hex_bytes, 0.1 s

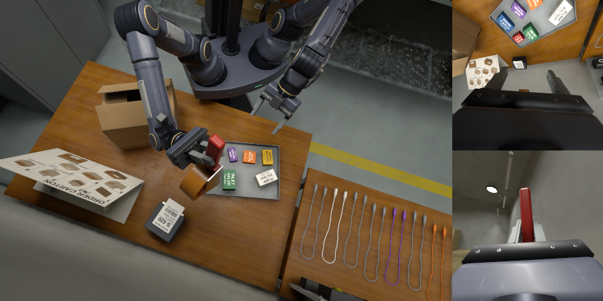R 7 565 181, 64 -63 -44, -66 -16 -73, 22. L 174 768 369, -38 82 -42, 74 0 -67, 84. Base. Camera 1937, 6 94 33, 100 -6 0

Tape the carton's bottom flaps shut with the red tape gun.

7FD7F7808800800800FFF8078077FC8008008003C177579F725
